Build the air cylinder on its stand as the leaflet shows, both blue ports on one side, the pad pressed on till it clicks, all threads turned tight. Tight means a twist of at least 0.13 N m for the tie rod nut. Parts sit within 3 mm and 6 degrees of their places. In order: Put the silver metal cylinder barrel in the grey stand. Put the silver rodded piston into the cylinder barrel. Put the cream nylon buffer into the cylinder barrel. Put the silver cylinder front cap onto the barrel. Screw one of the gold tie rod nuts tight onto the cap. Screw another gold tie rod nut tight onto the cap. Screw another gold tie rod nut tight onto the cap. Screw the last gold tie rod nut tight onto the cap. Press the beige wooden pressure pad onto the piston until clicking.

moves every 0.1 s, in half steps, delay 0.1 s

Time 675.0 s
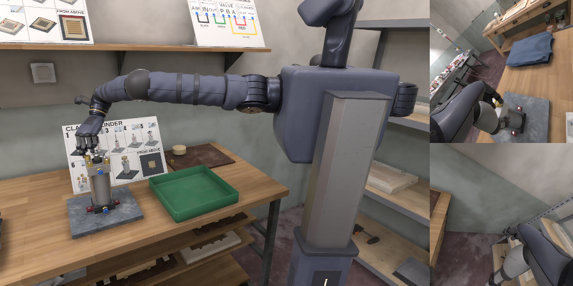C522 R607572571500600500504500600096t515488623i521606624m504606625r487607622l472604602e683547531 L388605478500600499524500597015t515473624i516430626m506456574r490460566l479461560e449537447

L531496471i498500500
L512498461
L486500467i499498500
L465502480i499496500
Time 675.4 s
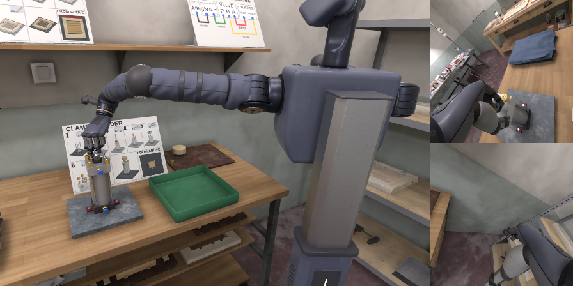C522 R608572571500600500504500600096t515488623i521606624m504606625r487607622l472604602e683547531 L394605475500600499524501597012t515473624i515436625m506457574r490460566l479461560e450533442

L464502504i499498500
L473502527
L494502536
L516500535
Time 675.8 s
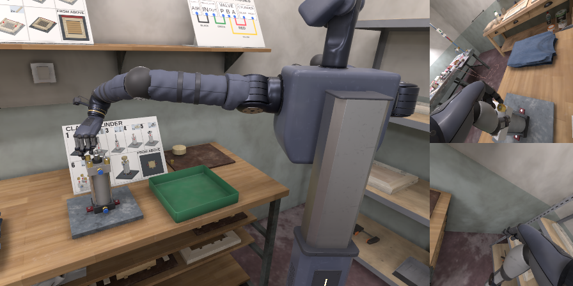C522 R608572570500600500504500600096t515488623i521606624m504606625r487607622l472604602e683547531 L387605474500600499524500597016t515473624i514429626m506456574r490460566l479461560e449535446

L535498520i500505499
L546498502i500511498
L541500484i499516498
L531498475i498520497e505490470
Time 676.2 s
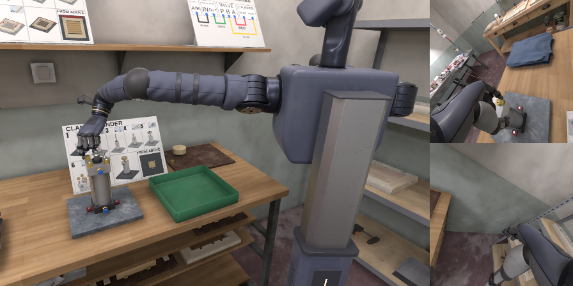C522 R607571570501600500504500600096t515488623i521606624m504606625r487607622l472604602e683547531 L389605477499600499524501597021t515473624i518419627m506456574r490460566l479461560e449535445

L503496480i500521497
L477500487i501515497
L471508487
L479512489i500508498
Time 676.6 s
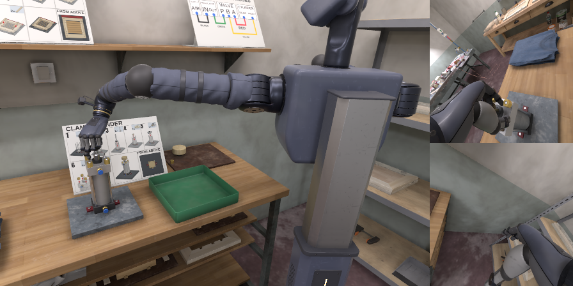C522 R609572571500600500504500600096t515488623i521606624m504606625r487607622l472604602e683547531 L392604472500600499524501597013t515473624i515435625m506457574r490460566l479461560e450534442

hold
L500500500i500503499
L504498502
L504498502i499500499
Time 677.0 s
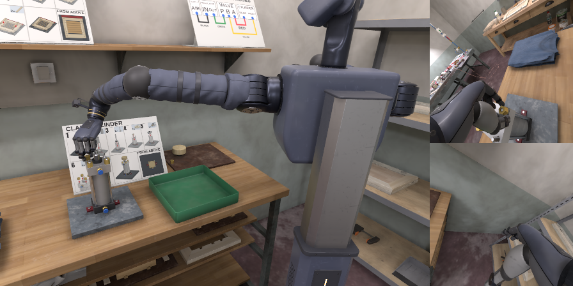C522 R608572570500600500504500600096t515488623i521606624m504606625r487607622l472604602e683547531 L388606470500600500524500597011t515473624i516439624m506457574r490460566l479461560e450534442

L502498502i499500500
L500486500i499499500
L500476500i499499500
L500490500i499498500
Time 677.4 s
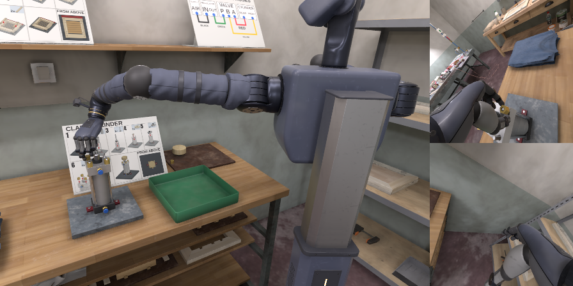C522 R608572571500600500504500600096t515488623i521606624m504606625r487607622l472604602e683547531 L389605470500600499524500597012t515473624i515437625m506456574r490460566l479461560e450533441

L502508500i499497501
L500516500i500496501
L498514500
L500508500
